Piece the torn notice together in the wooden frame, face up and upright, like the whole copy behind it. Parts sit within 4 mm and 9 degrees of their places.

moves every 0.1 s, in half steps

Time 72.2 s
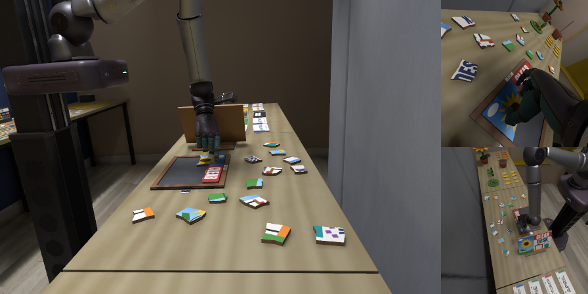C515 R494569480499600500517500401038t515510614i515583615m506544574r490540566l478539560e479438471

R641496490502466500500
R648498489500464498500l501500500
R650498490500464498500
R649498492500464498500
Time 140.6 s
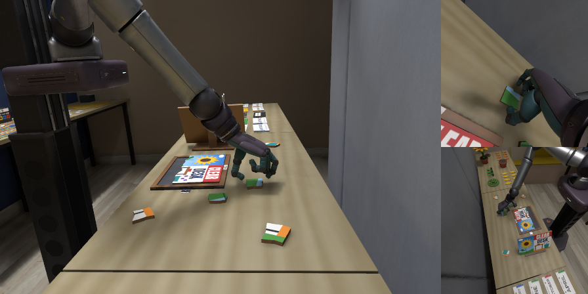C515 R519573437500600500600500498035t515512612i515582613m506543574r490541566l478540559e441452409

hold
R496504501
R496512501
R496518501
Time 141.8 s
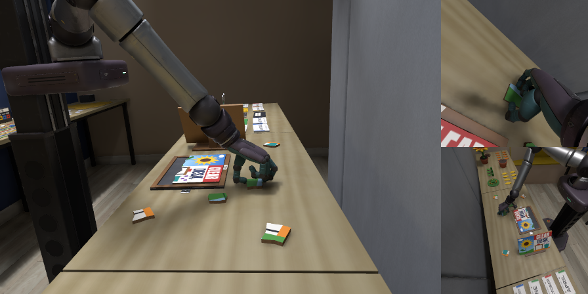C515 R518577437500600500600500498023t516520607i516573608m506543574r490541566l478540559e441457409

Rt500502499i500497499m500500499r500500499
R497492503t500503499m500500497r500500497l501500498
R495480505t500504499i500497499
R479466520t500504499i500496499m500500497r500500497l500500497e487476495
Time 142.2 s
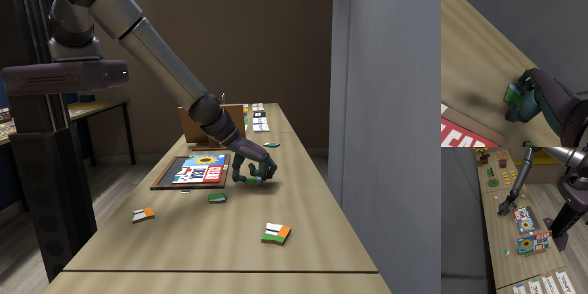C515 R518576437500600500600500498024t516520607i516573607m506544571r490540563l479540557e441456409

R458460544500502500500t501506499i501495499m500500497r500500497
R429464573i501494499m500500497l500500498
R410474593500504500500t501507498i501493498m500500497r500500497l501501498
R400486601e465528480
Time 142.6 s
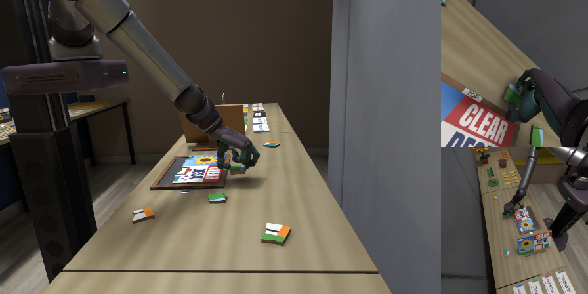C515 R506570449500600500600500496023t517520607i517573608m506544567r490540560l479540554e436453406

R397494606500504500500t500508498i501492498m500500497r500501497l500501498e471544481
R396498608500504500500e484554488
R395498608500504500500i501492497m500500497l500500498e493564494
R396498608500504500500m500501498r499501498l500501498e502572500
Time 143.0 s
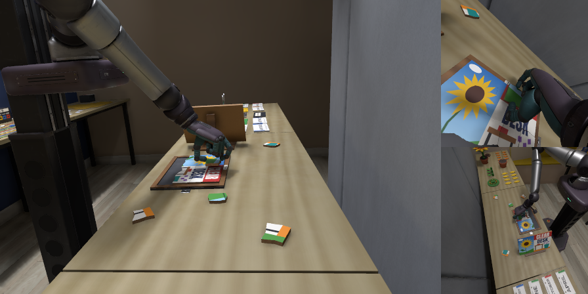C515 R489569468500600500600500494023t516520607i516573608m506544564r491541557l479541552e432461404

R395500608500504500500e511582506
R397500606500504500500e523590517
R398500603e529596527
R408502593500504500500e532598534
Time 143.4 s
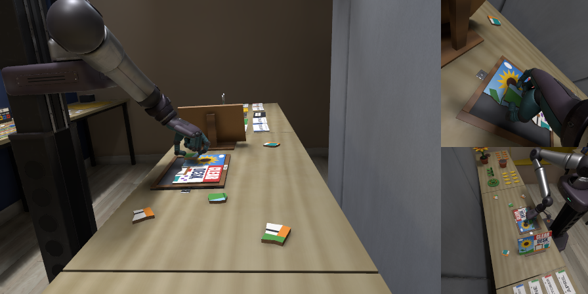C515 R471569485501600500600499491024t516520607i516573608m506545563r490542556l478542551e434476406

R424508576e529590537
R445512556e521574533
R466512534
R482508517
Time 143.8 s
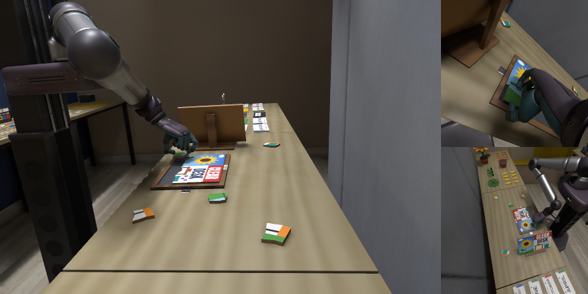C515 R462571495501600500600499490024t516520607i516573608m506545563r490542556l478542551e438490411

hold
R498502502
hold
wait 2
R498508498504504501500
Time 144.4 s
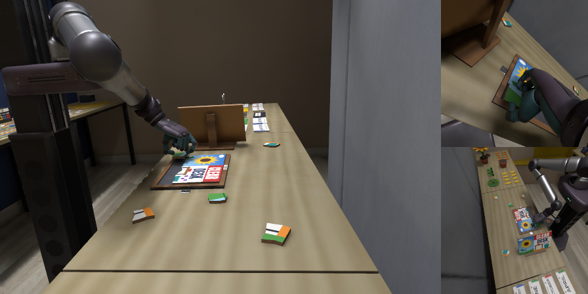C515 R462572495500600500600500490024t516520607i516573608m506545563r490542556l478542551e439491412

R499514496508508500500
R504514499
R508508502
R507504504
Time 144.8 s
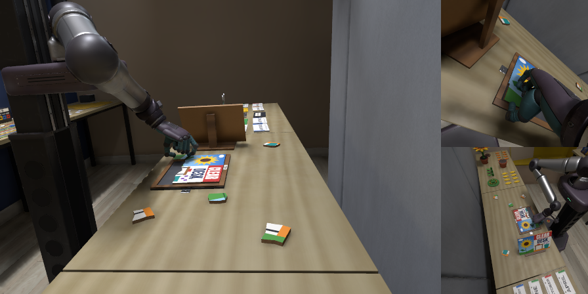C515 R463574495501600504599500487024t516520607i516573608m506545563r490542556l478542551e437492411

R503504503t501506498i501494498m500500499r500501500
Rt500502499i500498499m500500499
Rt500499500i500501500m500500501r500499500
Rt499497500i499503500m500500501r500499500
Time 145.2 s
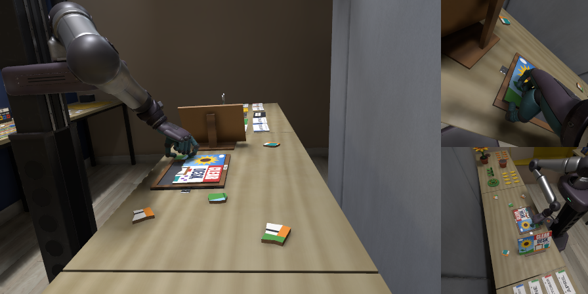C515 R463574495501600504599500487024t516520607i516573608m506545563r490542556l478542551e437492411

Ri500503500
Rt500498500m500499504r500500503l501498502
Rm500499507r500499503l501498503
Rm500499507r500499507l501498506
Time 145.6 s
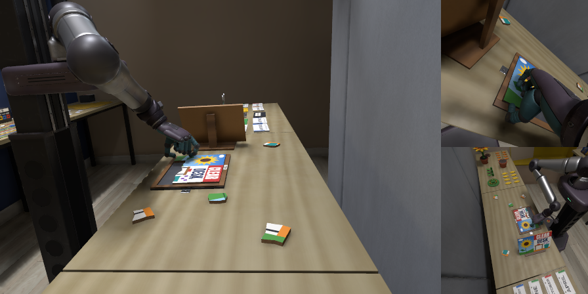C515 R463574495501600504599500487028t516517607i516576608m506543569r490541559l479540554e437492411

Rm500500506
hold
Rr500500502l500500502
Rm500500501r500500502l500500502
Rm500500501r500500502
R500492498500502500500
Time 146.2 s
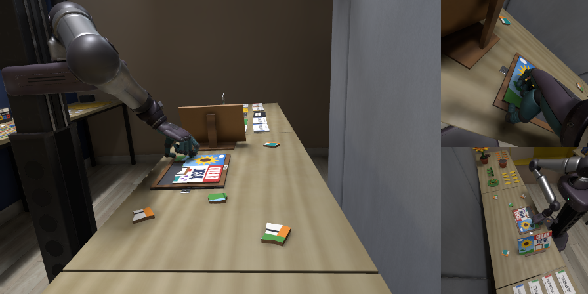C515 R463574495501600504599500487028t516517607i516576608m506543574r490540565l479539559e437492411

R501480494500504500500
R510470473500514500500t499497502i499503502e481484486
R521470441498532500500e459482473
R535478405498552500500i499503501e440484466
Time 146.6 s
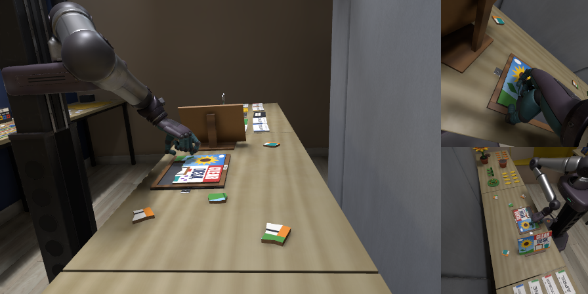C515 R465571491501600503598500479031t515515608i516579610m506543574r490540566l479539559e435490409

R544488381498568500500t500499500i500501500e430488464
R552496364498576502500e427496470
R553498358498580502500e431502477
R554498356498580502500e442508485
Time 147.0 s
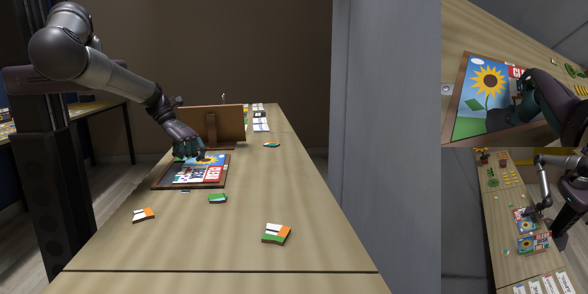C515 R474569470501600502581500441033t515514608i516580610m506543574r490540566l479539559e422489404

R554498356498582502500e455512490
R555498359498580502500e466518497
R555498359498580502500e479520502
R553500360498580502500e492524507
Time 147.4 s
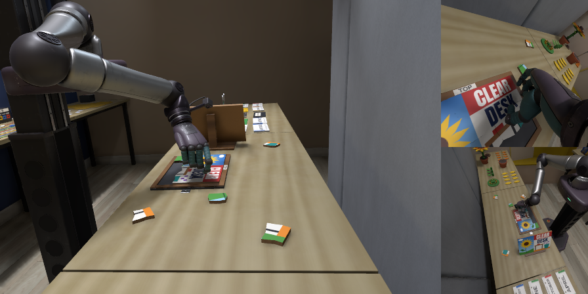C515 R483569445501600501544500410033t515514608i516580610m506543574r490540566l479539559e415491403

R552502364498578502500e506524510
R547510379498570500500e514524511
R538518400498556500500e519524514
R526522428498540500500
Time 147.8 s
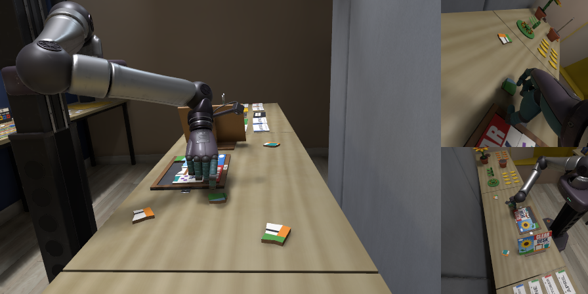C515 R492571423500600500504500400033t515514608i516580610m506543574r490540566l479539559e417495404

R516518456500526500500
R507510479
hold
hold
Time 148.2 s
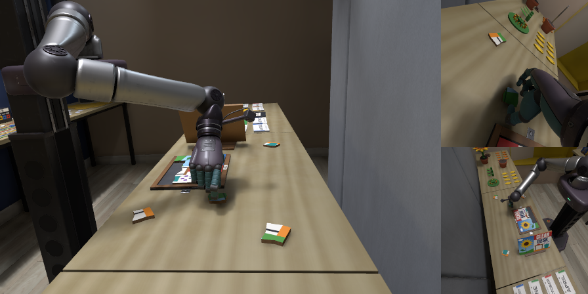C515 R494573418500600500492500400033t515514608i516580610m506543574r490540566l479539559e419497406

R498498500498500500500
hold
R500498502
hold
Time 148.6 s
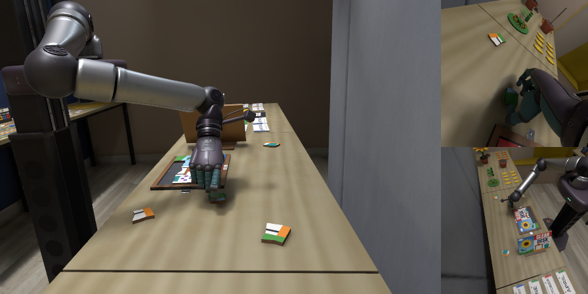C515 R494573417500600500492500400033t515514608i516580610m506543574r490540566l479539559e419497406

hold
hold
R499506504
R499512506
R501516506
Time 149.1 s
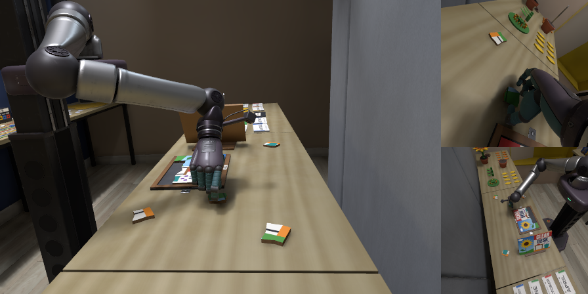C515 R494575418500600500492500400033t515514608i516580610m506543574r490540566l479539559e419497406

R499516504t501505498i501495498e510496500
R500512502
R498506502
Rt500505500i500495500
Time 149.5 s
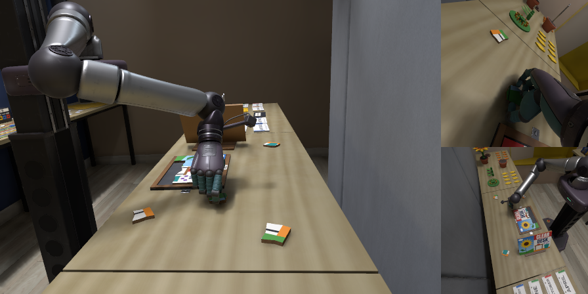C515 R494577418500600500492500400026t516518606i517575608m506543574r490540566l479539559e421497406

R498500502i500495500
Ri501495500
Rt500498500i500499500
Rt500501499i500497499m500500499
Rt500502499i500496499m500500497r500500498l500500498
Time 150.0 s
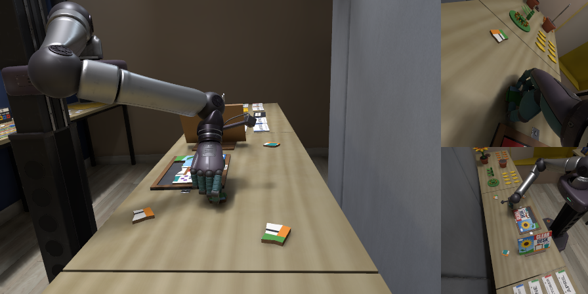C515 R494577418500600500492500400022t516520607i517571608m506543574r490540566l479539559e420497406

R497492503t501504499i501495499r500500497
R496480507500496500500t501504499m500500497l501500497
R486466526500482500500m500500497r500500497
R469458557500462500500t500505498i501494498m500500497r500500497l501501498
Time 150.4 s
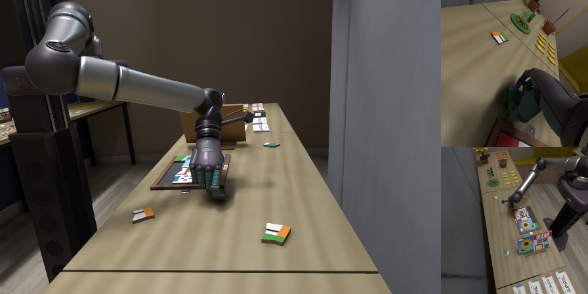C515 R493573420500600500498500400021t517521607i517571608m506544569r490540562l479539556e420495405

R449462591500438500500t500506498i501493497m500500497l500501498e466462478
R435474619500420500500t500507498i501492497m500500497r500501497l500500498e466460478
R428486634502410500500m500500497l500500498e475462484
R426494641502406500500e487460485
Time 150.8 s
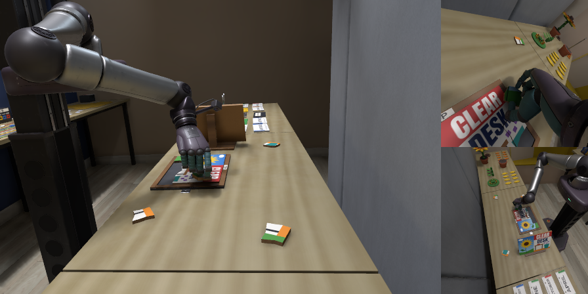C515 R484569437500600499536499407021t517521607i517571608m506544566r490541559l479540554e415488402

R426498641502406500500t500508498i501491497m500501498r500501498l500501498e504462491
R424498641500406500500e519466496
R425498639500406500500e533470501
R427498636502408500500t500508497m500501498r499501498l500501499e541476507
